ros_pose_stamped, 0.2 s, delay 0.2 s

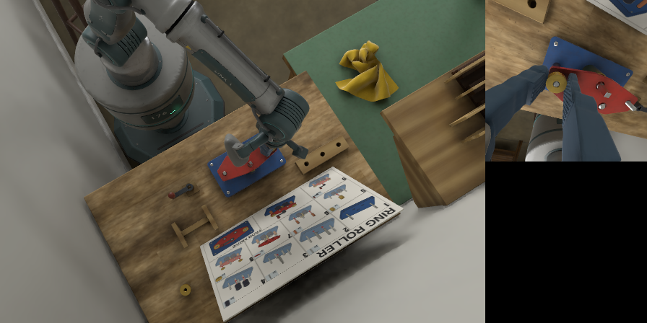R 494 181 95, 1 -9 -100, 9 -99 9, 26. Camera 633 26 1033, -15 9 -98, 52 85 0
pose: {position: {x: 0.4937, y: 0.1811, z: 0.0952}, orientation: {x: 0.998, y: 0.047, z: 0.003, w: 0.043}}
gripper: {position: 0.0264}

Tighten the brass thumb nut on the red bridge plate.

pose: {position: {x: 0.4915, y: 0.1818, z: 0.0950}, orientation: {x: 0.998, y: -0.057, z: -0.001, w: 0.041}}
gripper: {position: 0.0165}
